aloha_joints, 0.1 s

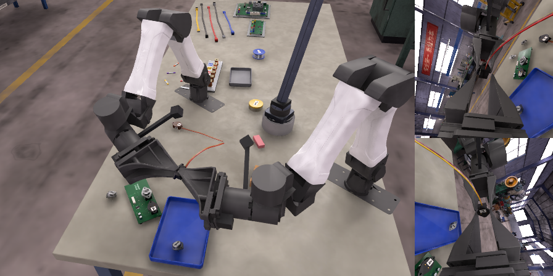R joints 21 30 107 -34 31 92, 451 30 174, 16 98 -11, 24 7 97, 25. L joints 12 16 133 -53 42 100, 446 58 173, 50 -86 -7, -25 -7 -97, 30. Camera 728 402 676, -53 -52 -67, -70 72 -1
[0.213, 0.279, 2.315, -0.923, 0.741, 1.750, 0.40, 0.364, 0.515, 1.866, -0.593, 0.536, 1.614, 0.33]

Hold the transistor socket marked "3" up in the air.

[0.213, 0.279, 2.315, -0.923, 0.741, 1.750, 0.28, 0.364, 0.515, 1.866, -0.593, 0.536, 1.614, 0.20]
